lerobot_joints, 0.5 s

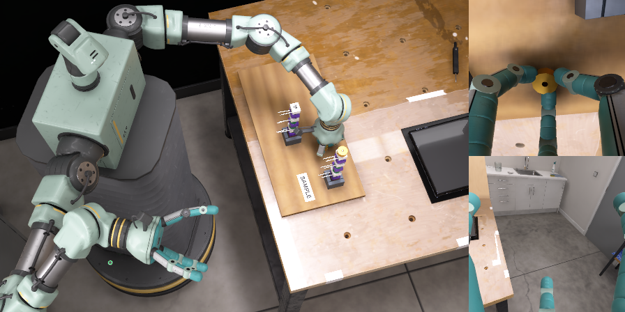R joints 33 95 17 141 -138 75 -31, 420 -372 563, 100 3 -7, 0 -94 -35, 142, tips 0 -82 147, 71 41 147, -71 41 147. L joints 83 19 -103 57 119 -88 24, 625 170 32, 0 0 -100, -77 63 0, 19, tips 0 17 145, 17 -10 146, -15 -6 145. Torso joints 430. Camera 583 -677 1749, -12 40 -91, 97 23 -2
{"right_j1.pos": 32.6, "right_j2.pos": 95.4, "right_j3.pos": 17.1, "right_j4.pos": 141.1, "right_j5.pos": -138.2, "right_j6.pos": 75.3, "right_j7.pos": -30.8, "right_grip.pos": 100, "right_thumb_x.pos": 0.0, "right_thumb_y.pos": -81.8, "right_thumb_z.pos": 146.7, "right_index_x.pos": 70.7, "right_index_y.pos": 40.8, "right_index_z.pos": 146.7, "right_middle_x.pos": -70.7, "right_middle_y.pos": 40.8, "right_middle_z.pos": 146.7, "left_j1.pos": 83.2, "left_j2.pos": 19.5, "left_j3.pos": -102.7, "left_j4.pos": 56.7, "left_j5.pos": 118.6, "left_j6.pos": -87.9, "left_j7.pos": 24.0, "left_grip.pos": 13, "left_thumb_x.pos": 0.0, "left_thumb_y.pos": 16.8, "left_thumb_z.pos": 144.9, "left_index_x.pos": 17.1, "left_index_y.pos": -10.2, "left_index_z.pos": 146.1, "left_middle_x.pos": -14.9, "left_middle_y.pos": -6.0, "left_middle_z.pos": 144.8, "t1.pos": 429.5}

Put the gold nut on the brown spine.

{"right_j1.pos": 32.7, "right_j2.pos": 95.3, "right_j3.pos": 17.1, "right_j4.pos": 141.1, "right_j5.pos": -138.2, "right_j6.pos": 75.4, "right_j7.pos": -30.9, "right_grip.pos": 100, "right_thumb_x.pos": 0.0, "right_thumb_y.pos": -81.8, "right_thumb_z.pos": 146.7, "right_index_x.pos": 70.7, "right_index_y.pos": 40.8, "right_index_z.pos": 146.8, "right_middle_x.pos": -70.7, "right_middle_y.pos": 40.8, "right_middle_z.pos": 146.8, "left_j1.pos": 90.1, "left_j2.pos": 21.1, "left_j3.pos": -106.0, "left_j4.pos": 62.3, "left_j5.pos": 124.6, "left_j6.pos": -91.1, "left_j7.pos": 48.9, "left_grip.pos": 3, "left_thumb_x.pos": 0.0, "left_thumb_y.pos": -1.4, "left_thumb_z.pos": 134.9, "left_index_x.pos": -9.6, "left_index_y.pos": 7.8, "left_index_z.pos": 126.3, "left_middle_x.pos": 12.4, "left_middle_y.pos": 0.4, "left_middle_z.pos": 128.9, "t1.pos": 429.6}
